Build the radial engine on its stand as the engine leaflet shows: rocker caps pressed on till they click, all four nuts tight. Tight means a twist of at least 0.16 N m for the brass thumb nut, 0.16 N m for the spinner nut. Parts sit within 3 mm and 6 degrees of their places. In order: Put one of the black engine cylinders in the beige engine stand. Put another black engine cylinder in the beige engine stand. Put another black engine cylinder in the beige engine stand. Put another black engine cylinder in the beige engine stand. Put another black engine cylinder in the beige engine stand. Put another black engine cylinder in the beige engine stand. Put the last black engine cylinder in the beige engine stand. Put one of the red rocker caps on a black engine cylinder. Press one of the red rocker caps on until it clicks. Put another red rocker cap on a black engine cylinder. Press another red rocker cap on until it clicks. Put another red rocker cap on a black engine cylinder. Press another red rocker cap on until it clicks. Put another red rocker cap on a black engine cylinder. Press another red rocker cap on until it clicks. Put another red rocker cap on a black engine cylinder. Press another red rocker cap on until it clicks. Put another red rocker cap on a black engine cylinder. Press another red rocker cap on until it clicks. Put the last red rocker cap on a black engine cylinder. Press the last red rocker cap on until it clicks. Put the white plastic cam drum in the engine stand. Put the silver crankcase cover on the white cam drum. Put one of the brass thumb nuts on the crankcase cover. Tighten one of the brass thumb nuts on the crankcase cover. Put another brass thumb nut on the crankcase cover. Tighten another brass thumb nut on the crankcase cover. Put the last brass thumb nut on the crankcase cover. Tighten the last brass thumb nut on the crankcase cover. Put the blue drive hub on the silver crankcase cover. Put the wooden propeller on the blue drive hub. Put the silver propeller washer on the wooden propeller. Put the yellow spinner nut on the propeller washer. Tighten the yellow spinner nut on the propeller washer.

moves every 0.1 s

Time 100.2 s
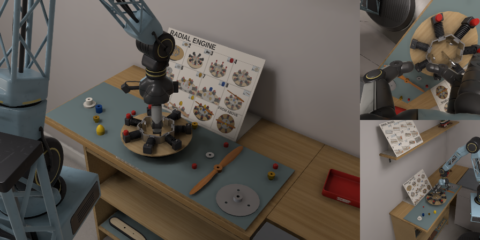C536 R487704516499600500502500600027t500474658i530622659m500524660r470625657e431546465

R555504480500539499500
R554508480499538499500
R549519483499534499500
R541531486500529499500
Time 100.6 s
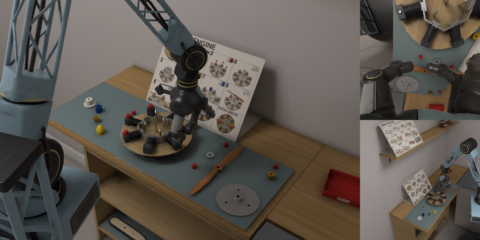C536 R508709509499600500553501585027t500474658i530622659m500524660r470625657e440551474

R527541490500519499500
R514543495500510499500
R504537498
R500526499
